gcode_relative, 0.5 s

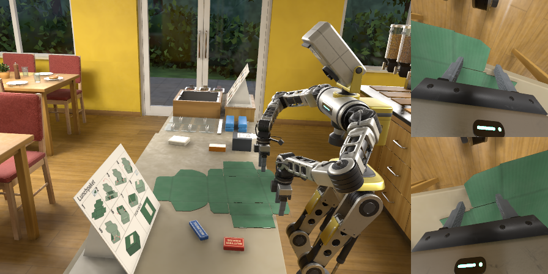R 321 -193 28, 0 12 -99, 0 99 12, 70. L 311 183 29, 0 -12 -99, 2 99 -12, 70. Base. Camera 639 1403 762, -2 -94 -34, -100 1 3

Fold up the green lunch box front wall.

T1 G91 G1 X71.5 Y59.8 Z18.0 A-4.2 B-4.7 C0.3 S70.1
T2 G91 G1 X-11.9 Y-31.6 Z15.7 A8.2 B-5.7 C-22.9 S70.4
